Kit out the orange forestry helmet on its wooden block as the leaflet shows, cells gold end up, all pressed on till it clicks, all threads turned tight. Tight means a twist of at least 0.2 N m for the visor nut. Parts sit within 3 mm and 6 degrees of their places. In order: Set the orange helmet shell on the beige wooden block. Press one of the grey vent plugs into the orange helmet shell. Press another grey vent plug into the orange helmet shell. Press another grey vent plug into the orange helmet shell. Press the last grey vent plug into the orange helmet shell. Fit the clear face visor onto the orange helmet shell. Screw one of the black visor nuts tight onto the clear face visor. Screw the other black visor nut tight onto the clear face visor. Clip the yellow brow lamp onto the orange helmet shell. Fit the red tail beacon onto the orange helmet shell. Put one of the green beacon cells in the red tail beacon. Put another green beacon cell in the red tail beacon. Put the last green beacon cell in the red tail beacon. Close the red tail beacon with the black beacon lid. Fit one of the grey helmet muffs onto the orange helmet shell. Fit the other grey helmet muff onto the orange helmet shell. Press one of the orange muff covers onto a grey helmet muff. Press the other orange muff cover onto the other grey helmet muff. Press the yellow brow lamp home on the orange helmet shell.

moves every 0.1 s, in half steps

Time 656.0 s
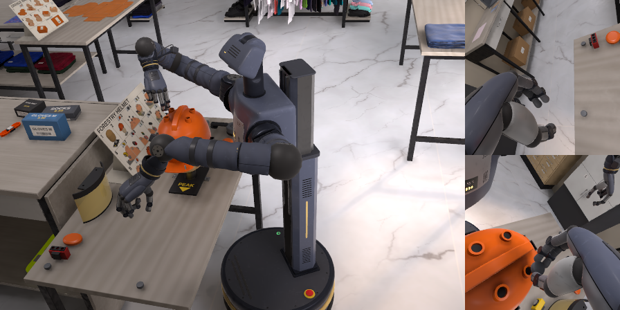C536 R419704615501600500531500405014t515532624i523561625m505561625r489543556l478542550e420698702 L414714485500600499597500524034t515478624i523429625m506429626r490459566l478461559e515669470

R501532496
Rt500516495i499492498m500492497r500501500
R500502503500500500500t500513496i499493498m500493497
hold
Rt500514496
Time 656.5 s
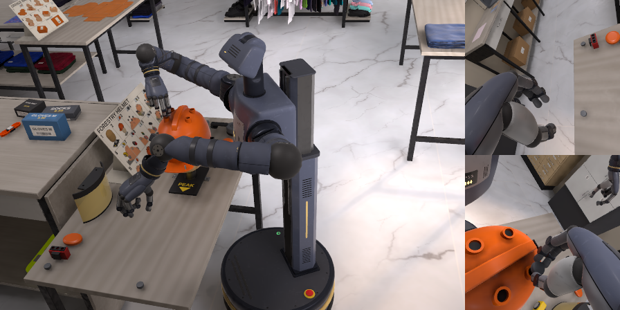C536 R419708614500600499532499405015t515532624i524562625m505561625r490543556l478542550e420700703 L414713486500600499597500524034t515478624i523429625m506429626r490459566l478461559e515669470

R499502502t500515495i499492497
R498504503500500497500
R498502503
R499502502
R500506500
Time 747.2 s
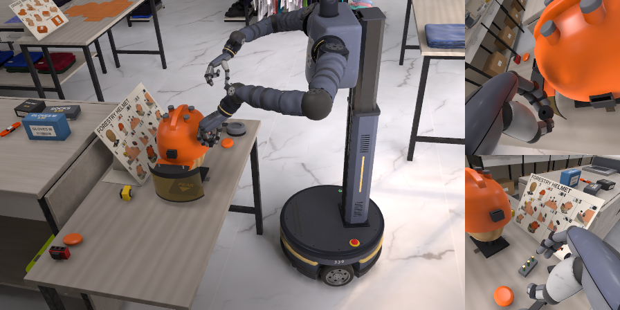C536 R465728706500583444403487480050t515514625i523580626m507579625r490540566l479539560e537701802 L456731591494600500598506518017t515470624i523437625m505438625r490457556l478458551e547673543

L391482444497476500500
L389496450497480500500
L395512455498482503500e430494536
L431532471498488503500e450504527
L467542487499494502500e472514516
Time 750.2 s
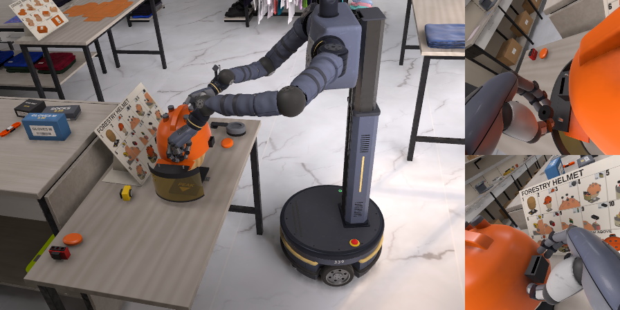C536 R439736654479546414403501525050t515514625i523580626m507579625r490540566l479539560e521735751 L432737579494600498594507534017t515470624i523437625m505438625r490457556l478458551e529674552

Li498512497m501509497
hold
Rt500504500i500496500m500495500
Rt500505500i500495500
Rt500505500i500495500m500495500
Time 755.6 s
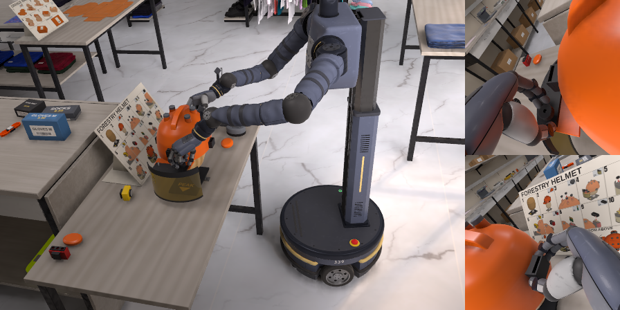C536 R439738654476543413403500526029t515525624i525569625m507569625r490542556l478542551e525738750 L432744580484599503593514534031t515476624i524431626m506431626r490459565l478460558e533679550

L500498503514416511500t500499500i500501500m500501500r500501501l501501501
L502498504514414511500t500493499i500504499m500504499
L500500503513420510500t500496500i500505500m500505500
L500500503508444506500t500496500i500505500m500505500
L500500503505472504500t500502500i500504500m500505500
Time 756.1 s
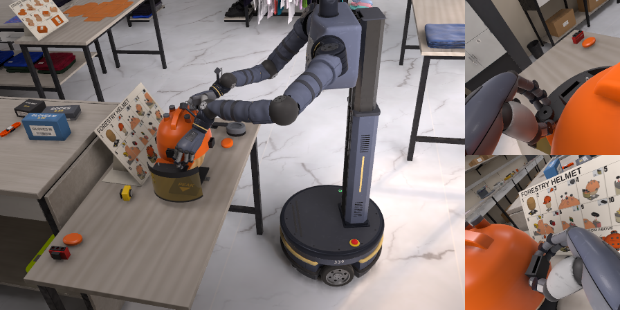C536 R439738654476542413403500526029t515525624i525569625m507569625r490542556l478542551e525738750 L432744580474597500552514584022t515472624i524435626m506435626r490460566l479461559e524684556

L500500500502498501500t500497499i500501499m500502499
L501500498500522500500t501488497i499504499m500505498r500499498l500499498
L501502496501560498500t502480494i499508497m500508496r500500497l500500497
L501502496501588498500t502480494i499510497m499509496r500500497e566480456
Re498496503 L502500494500584500500t501481494i499511497m499510496r500500497l501500498
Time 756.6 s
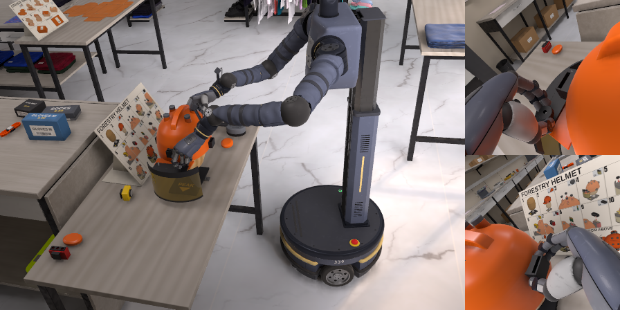C536 R439738654476542413403500526029t516525624i525569625m507569625r490542556l478542551e525738750 L432744580477597512584513553018t516470624i524437625m506437625r490460563l479461556e532682551

L499498494502568501500i498510497r500500497l501499498
L498500496502560501500r500500497l501499498
L500500497500552503500t500488497i499506498m500505498r500500499l500500499
L500498497500536503500t500498500i500501500m500501500r500500501l500501501
L498498499500518500500t500501500i501499500m500499500e497490500
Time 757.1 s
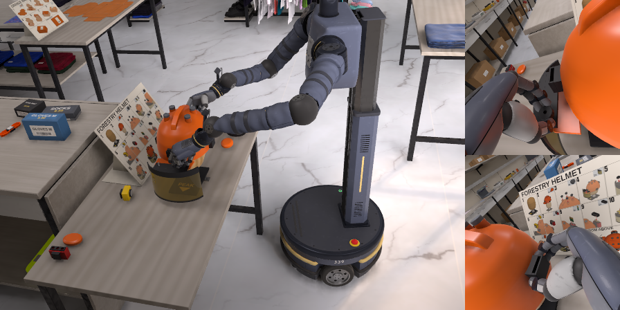C536 R439738654477543413403500526029t515525624i525569625m508569625r490542556l478542551e524737750 L432744580484596521598514511020t517471624i524436625m505437625r490460561l479461555e537679548

Rt506544479i496475491r500501500 L500500500500498500500t500502500i500497500m500497500
L502500501500480500500t499503500i500496500m500496500r500500501
L503502502500460500500e499518502
L502500504500444500500m500497500l500500501e492532507
L499498504500438500500t500499500i500501500m501500500r500500502l500500502e482540513
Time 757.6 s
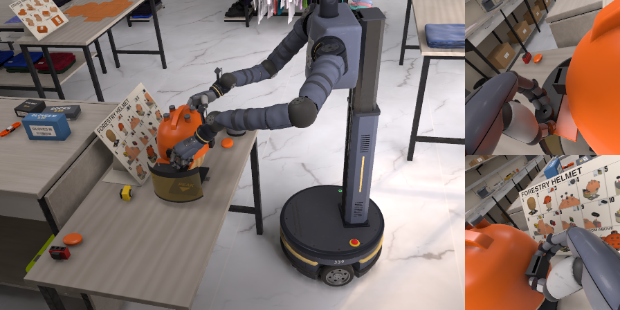C536 R439738654476543413403500526029t516524624i525569625m508569625r490543556l478542551e524738750 L432744580479597515590513541027t516474624i524432625m506432625r491460562l479461556e537682548

L499498504500424500500t499499500
L499502507498406499500t499498500r499500503l500500503
L498498506497420500500t499495500i500505500m500504500
L499498504497454500500r500500502
L500500500498486499500t500500499i500505500m500504500
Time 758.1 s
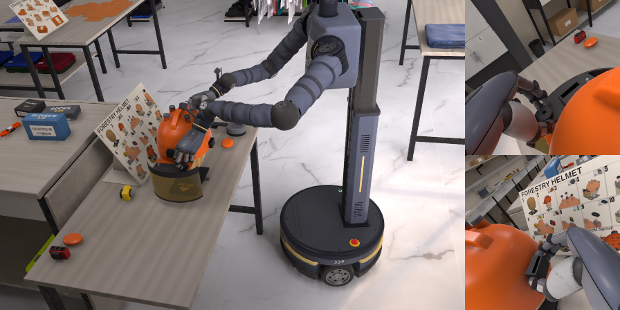C536 R439738654477542412403500526029t516524624i525569625m508569625r490543556l478542551e524738750 L432744580473596500552514584022t515472625i524436626m506435625r490460566l479461559e525689556

L501500498500508500500t501494498i499502499m500501499
L501500496500544500500t502486496i499505498m500505498r500499498l500499498
L501502496501582498500t502478493i498508497m499508496r500500497l501500497e565478454
L502500494501590498500t501478493i498509497l501499497
L499498494500576500500m500508497r500500497l501499498e544478474
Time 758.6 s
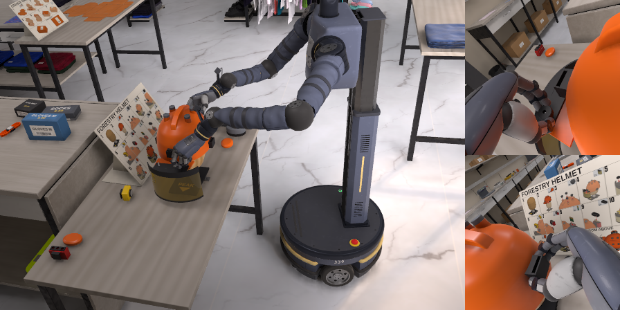C536 R439738654477543413403500526029t516524624i525569625m508569625r490543556l478542551e524738750 L432744580478597512585513552018t517469624i524437625m506437624r490460563l479461557e535685550

L498500496502564501500t500481494i499510497r500500497l500500498
L498498496502558501500t500486496i499507498m500505498r500500498l500500499
L500498497500542503500t500496499i500502499m499502499r500500501l500500501
L500498497500524503500t500501500i500499500m499499500r500500502
L498498499500504500500t500502500i500498500m500498500e497492500
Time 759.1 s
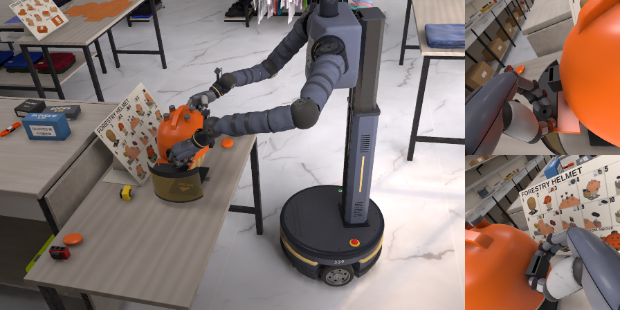C536 R439738654477543413403500526029t516524624i525569625m508569625r490543556l478542551e524738750 L432744580484597521599514510020t517471624i524436625m505436624r490460562l479460556e538683547

L500498500500484500500t499503500i500497500m500496500
L502500504500462500500i499497500e502514501
L502502504500444500500m500498500e495532506
L501500506500436500500t498501500i500500501m501499501r500500503l500501503e483542515
L499498504500422500500i501501500m501500501r500500502
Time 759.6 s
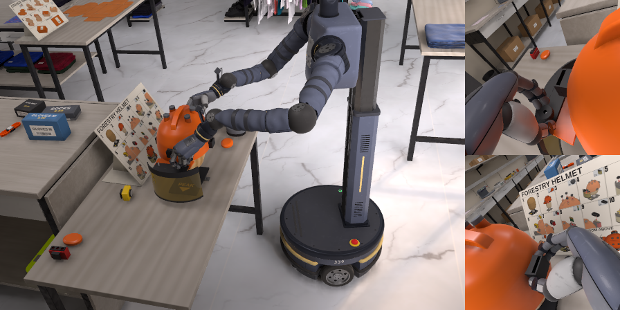C536 R439738654477543413403500526029t516524624i525569625m508569625r490543556l478542551e524738750 L432744580477597513584513552027t516474624i523432626m506432625r491460565l479461558e537688549

L499500507498404499500t499499500m501500501r500500502
L499498507497420500500t500496500i500506499m500504500
L501500506497454500500i500505500m500505500
L502502501498486499500t500499500m500505500
L501500498500508500500t500499500i499500500m500501500
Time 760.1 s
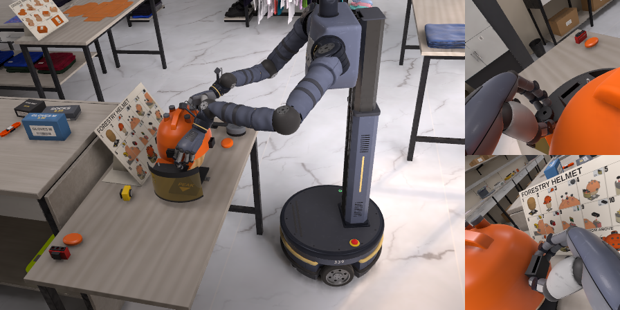C536 R439738654477542413403500526029t516524624i525569625m508569625r490543556l478542551e524737750 L432744580473596500552514584022t515473624i524437626m506436626r491460566l479461559e526693557

L500502497501544498500t501490498i499504499m500503498r500500499l500500499
L500502497500582497500t501482495i499507498m500507497r500500497l501500497
L502500494500590500500t501478493i499510497m500508497
L501500493502578501500t500480493m499509496r500500497l501499497e544470471
L499500494502566501500t500480493i498511496m499511496r500500497l501500498
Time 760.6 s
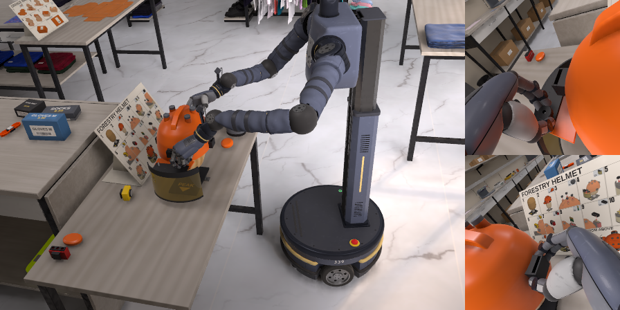C536 R439738654477543413403500526029t516524624i525569625m508569625r490543556l478542551e524737750 L432744580481597517593513534018t517469624i524437625m506436625r491460562l479460556e537688549

L498498496500558503500t499487497i499507498m500507498r500500499l500500499
L498498496500542503500t500497500i500501500m501501500r500500501l500500501
L498498496502522501500t500501500i500498500m501499500
L500500497500500500500t500502500i500497500m500497500l500500501
L500500500500482500500t499503500i500497500m500496500
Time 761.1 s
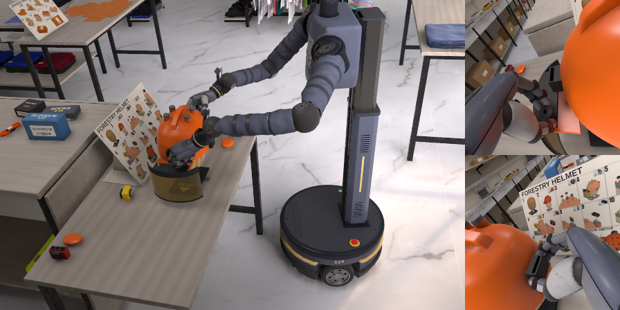C536 R439738654477543413403500526029t516524624i525569625m508569625r490543556l478542551e524738750 L432744579484597520598513514023t518472625i524434625m507434625r491460563l479460556e539686548

L502500504500460500500t499503500i500497500m500496500
L502500504500442500500t499503499i500497500e490528510
L501500506500432500500t499499500i500499500m500501500r500500501l500500501
L501500506498416499500t499499500r500500502l500500502
L499498507497404500500t498497500i499504500m500503500r499500503l500500503
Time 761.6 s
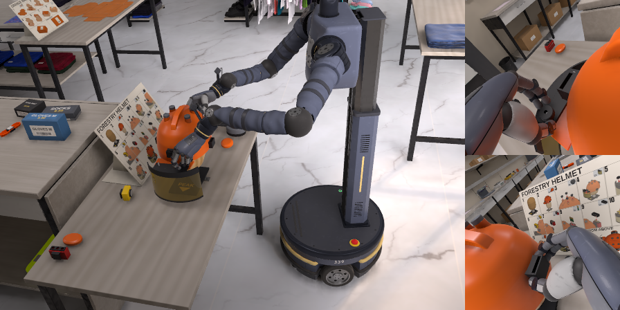C536 R439738654477543413403500526029t516524624i525569625m508569625r490543556l478542551e524738750 L432744580475597507571513569026t516474624i524432626m507432625r491460564l479461558e534692551

L499500507497426500500t499495500i499506500m500505500
L499500504498460499500
L500500500500490500500t500501500i500504500m500505500
L501500498500514500500t501493498i500503499m499502499l500500499
L500502497498552499500t502484495i499506497m499505497r500500497l500500497
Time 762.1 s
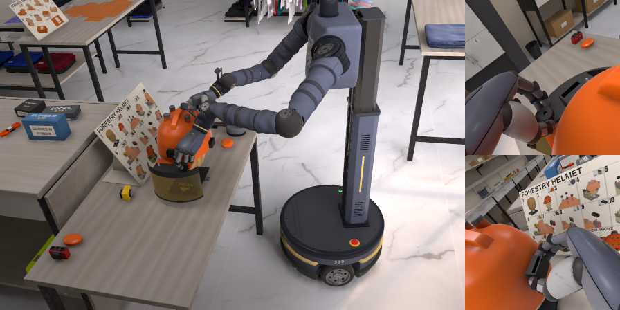C536 R439738654477543413403500526029t516524624i525569625m508569625r490543556l478542551e524737750 L432744580474596503559514580020t515472624i524437626m506436625r490460566l478461559e527696557

L500502497501586498500t502477493i498509497m499508496l501500497
L502500494500590500500t501479493i498509497r500500497e559466458
L501498493502576501500i498510497r500500497l501499498
L498500496502568501500i499511497l501499498e524472483
L498498496502554501500t500490497i499506498m500504498r500500499l500500499
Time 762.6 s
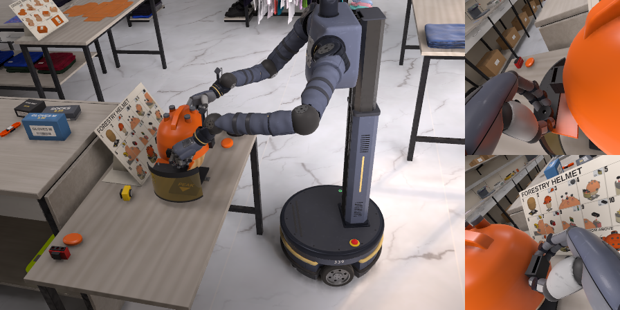C536 R439738654477542413403500526029t516524624i525569625m508569625r490543556l478542551e524738750 L432744580483597519597513521018t517469624i524437625m506437625r490460561l479460555e539689548

L498496496500536503500t500501500i500499500m500501500r500500502l500501501
L498498499500520503500t500502500i500498500m500498500r500500502
Lt500502500i500497500m500497500
Lt499503500i500496500m500496500
Lm500496500
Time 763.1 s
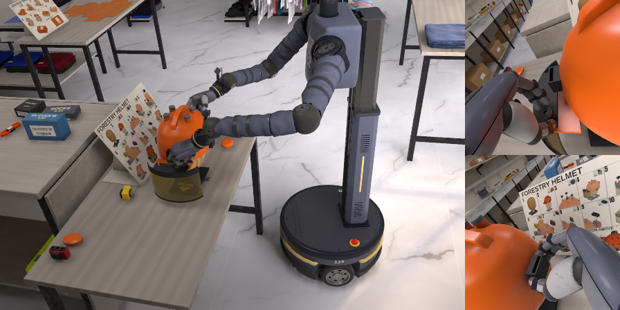C536 R439738654477542413403500526029t516524624i525569625m508569625r490543556l478542551e524738750 L432744580484596521599514509026t517473624i524432625m506433625r490460563l479461556e539688548

L500500500i500497500m500498500
L500500500500496500500t499502500m500499500r500500502l500500502
L502500501500488500500m501499500
L503500502500472497500t499501500m501499501r500500502
L502502504500452497500t499501500l501500502e495522506
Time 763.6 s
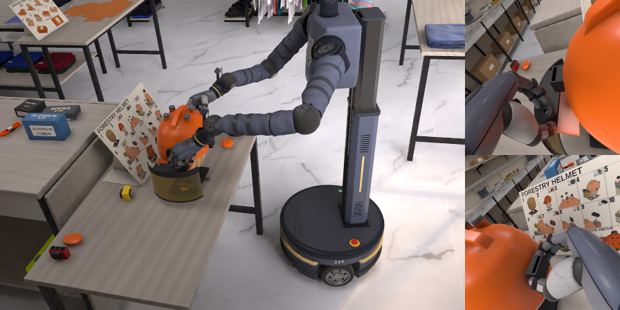C536 R439738654477543413403500526029t516524624i525569625m508569625r490543556l478542551e524738750 L433744579482597519596513524030t516475624i524430625m506431625r490460565l478461558e540688548

L501500506500438500500r500499501e486538514
L501500506500426500500t499499500i500501500m500501500
L499498504500408500500t500492499i500504500m500504499r500499499l500500499
L499498507497410500500t500496500i500505500m500506500r500500501l500501500
L498498506497440500500t500497500i500505500r500500501l500501500
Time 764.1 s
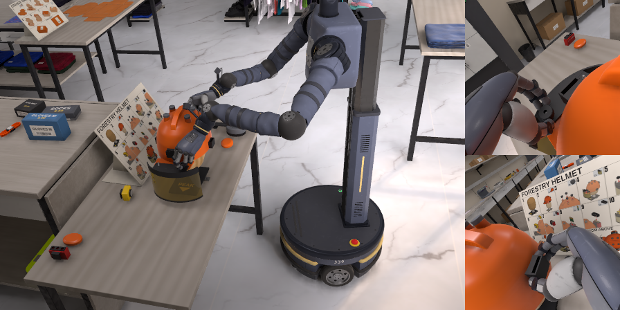C536 R439738654477543413403500526029t516524624i525569625m508569625r490543556l478542551e524738750 L432744580474596504561513579023t515471624i524433625m507434625r490460565l479461559e530698555

L499500502498474499500t500503501i500505500m500505500l500500501
L503500500498498499500t500498499i500501499m500501499
L501502498500526500500t501489497i499504499m500504498r500500498l500499498
L501502496501568498500t502480494i499507498m499507497r500500497l501500497
L501500496501592498500t502480493i499509497m499509496r500500497l501500497e566462450
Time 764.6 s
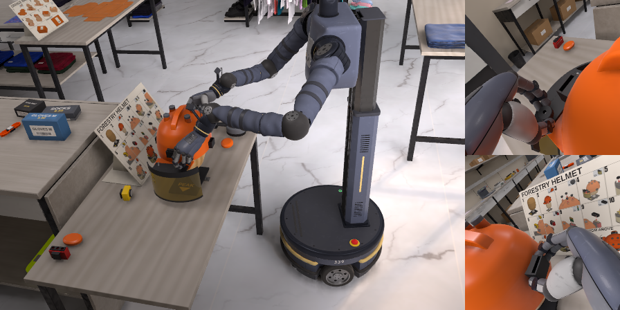C536 R439738654477542413403500526029t516524624i525569625m508569625r490543556l478542551e524738750 L432744580476597509576513564019t516470623i524436625m506437625r490460564l479461558e532697554

L501500493500584500500t501481494i499510497m499510496r500500497l501499497
L499500494502572501500t500482494r500500497l501500497e532468477
L498498496502564501500t499485496i498508498m500507498l500500498
L498498496500548503500t499494498i499503499m500503499r500500501l500500501
L500498497500528503500t500501500i500499500m500499500l500500502
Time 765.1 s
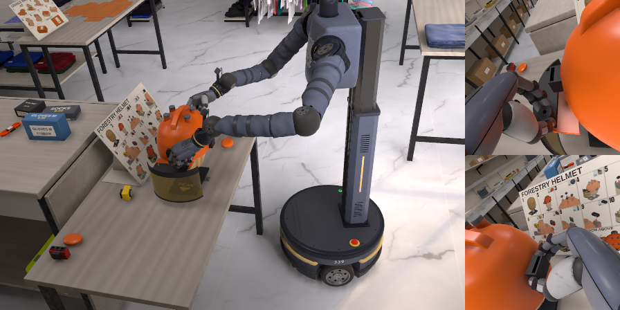C536 R439738654477543413403500526029t516524624i525569625m508569625r490543556l478542551e524738750 L432744580484597521598513512019t517470624i524436625m505437625r490460562l479461555e540690548

L501498498502506501500t500502500i501498500m500498500
L500500500500488500500t500502500i500497500m500496500r500500501
L502500504498464499500t500502500i500497500e500512503
L501500506500442500500e494534511
L501500506500430500500t500498500i500501500m500501500
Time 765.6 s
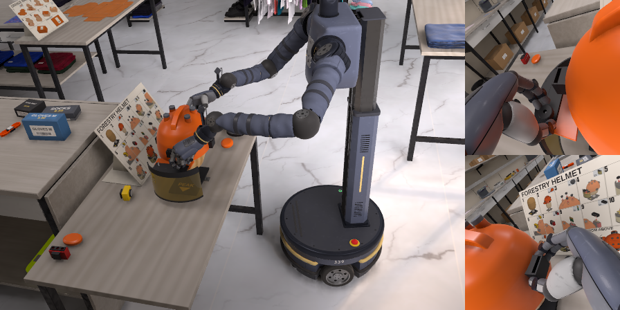C536 R439738654477543413403500526029t516524624i525569625m508569625r490543556l478542551e524738750 L433744580479597516591513541026t517473624i524432625m505433625r490460563l479461557e539693549

L499500504500416500500t499499500i500501500m501501500r500500502l500500502
L498498506497402500500t498500501i500502500m501501501r500500503l500500503
L499498507497422500500t498497501i500505500m501504501
L499498504497458500500t499502500
L500500500500488500500t499498500i499501500m500501500
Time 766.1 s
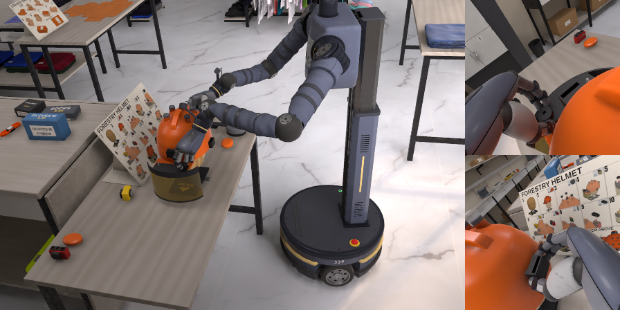C536 R439738654477542413403500526029t516524624i525569625m508569625r490543556l478542551e524738750 L432744580473596500551514585022t515473625i524437626m507436626r490460566l479461560e527702558

L501500498501510498500t501489497i499503499m499504498r500500499l500500499
L502502497501548498500t501481495i499507498m499508496r500500497l500500497
L501502496500584500500t502479493i499510496m499510495l501500497
L502500494500590500500t500481494r500500497
L501498493502578501500t499480493i498510497m500510496r500500497l501499498e542458467
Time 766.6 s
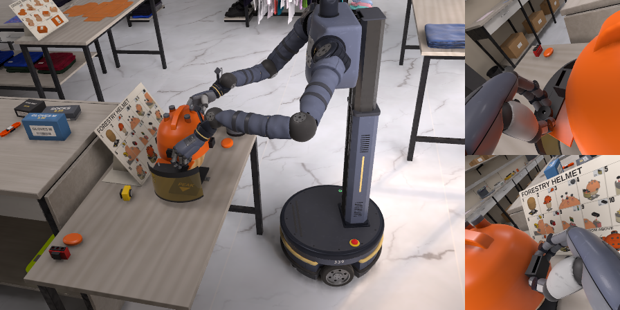C536 R439738654477543413403500526029t516524624i525569625m508569625r490543556l478542551e524738750 L432744580478597513586513550017t517469624i524438625m505437625r491460563l479461557e537697551

L499500494502570501500l500500498
L499498494500556503500t499490498i499505499m500505499r500500499l500500499
L498498496500536503500t501500500i500500499m499500500r500500502l500501501
Lt500501500i500498500m500499500r500500502
L500498497500496500500t500502500i500497500m500497500
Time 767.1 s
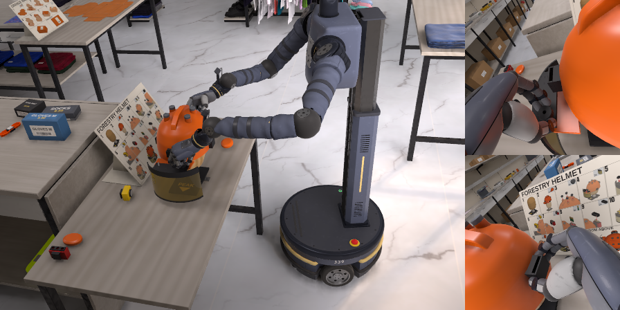C536 R439738654477543413403500526029t516524624i525569625m508569625r490543556l478542551e524738750 L432744580485596521598513511021t518472624i524436625m505436625r491460563l479461556e540692548

L502500501500474500500t499503500i500497500m500496500
L502500504500450500500e498530509
L502500504500436500500
L502502504498422499500t499499500i500501500m501501500r500500502l500500502
Rt504544479m498478491 L499500507498406499500t498499500i500500501m501501500
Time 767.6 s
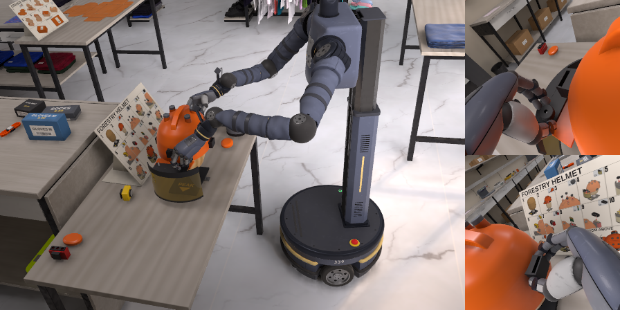C536 R439738654477543413403500526029t516524624i525569625m508569625r490543556l478542551e524738750 L433744580476597510577513562026t517474624i524434625m506433625r491460564l479461557e537698551

L498498509499412502500t498494500i500503501m501504501r499500503l500500503
L498498506497444500500i500504500m500504500
L500500503498476499500t499498500i500505500m500505500
L502500501498500499500t500496499i499503499m500502499
L500500497500532500500t501487496i499506498m500505498r500499498l500499498
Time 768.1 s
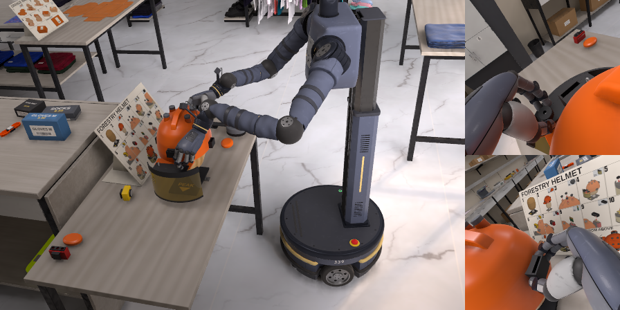C536 R439738654477543413403500526029t516525624i525569625m508569625r490543556l478542551e524738750 L432744580474596501555514582020t515471625i524437626m506436626r490460566l479461560e528704559

L499502494501572498500t502479493i498509497m500508496r500500497l501500497
L501500496501592498500t502478492i498510496m500509496l501500497
L502498494502586501500i498511497r500500497l501499497e550460460
L499500494500574503500r500500497l501500498
L498498496500562503500t500487496i499508498m500506498r500500499
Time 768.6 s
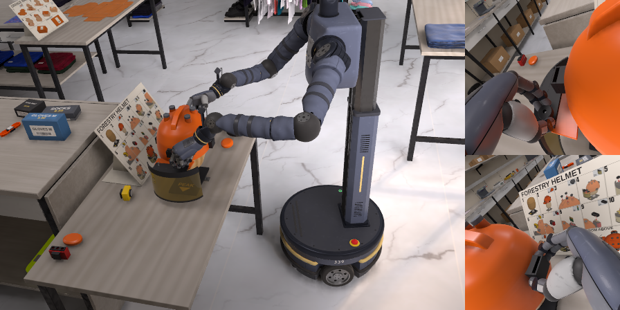C536 R439738654477543413403500526029t516524624i525569625m508569625r490543556l478542551e524737750 L432744580482597518596513525018t517469624i524437626m506437625r490460561l479460555e540696549

L497498498502544501500t500497499i500502499m500501499r500500501l500501501
L498498499502522501500t500501500i500499500m500499500r500500502
L500498500499502502500t500502500i500497500m500497500
L502500501500482500500t499503500i500496500m500496500
L502500504500456500500t499503500i500496500m500496500e497522508
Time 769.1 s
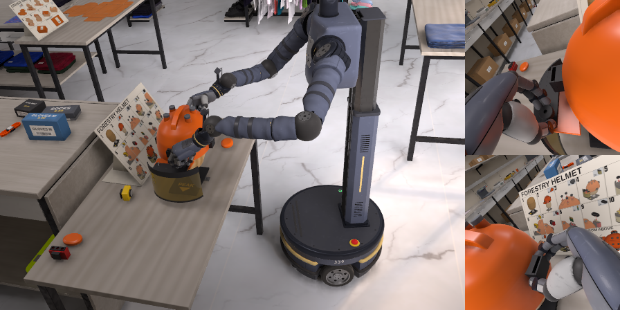C536 R439738654476543413403500526029t515525624i525569625m508569625r490543556l478542551e524738750 L432744579483597520598513517024t517472624i524434626m506434625r490460563l479461556e541695549

L501500506500436500500e488542518
L501500506500424500500t499500500i500501500m500501500r500500501l500500502
L501500506498408499500r500500502
L501498506498406499500t499495500i500506500m500504501r500500503l500500503
L498498506499436502500i500506500m500504501
